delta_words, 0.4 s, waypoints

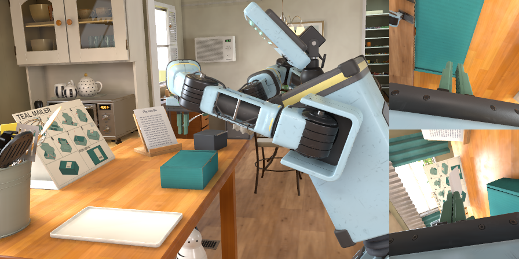R 29 241 1567, -88 34 33, 31 94 -13, 0. L -55 287 1466, -4 100 1, -96 -4 26, 8. Base. Camera 1365, -1 19 98, 100 5 0

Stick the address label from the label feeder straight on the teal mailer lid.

R left 16 down 79 near 114 tipaway 2 ccw 6 tipleft 5 close 1 L right 0 open 1 B500500500
